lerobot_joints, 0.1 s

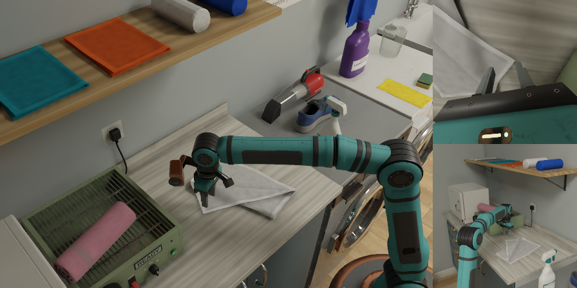R joints -38 13 83 0 84 17, 639 452 65, 0 -1 -100, -36 93 -1, 45. Camera -61 1075 1151, 54 -51 -67, -69 -73 0
{"j1.pos": -38.1, "j2.pos": 13.4, "j3.pos": 82.9, "j4.pos": -0.3, "j5.pos": 83.8, "j6.pos": 17.3, "grip.pos": 41}

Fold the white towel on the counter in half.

{"j1.pos": -38.7, "j2.pos": 15.2, "j3.pos": 81.3, "j4.pos": -0.2, "j5.pos": 83.4, "j6.pos": 17.8, "grip.pos": 41}
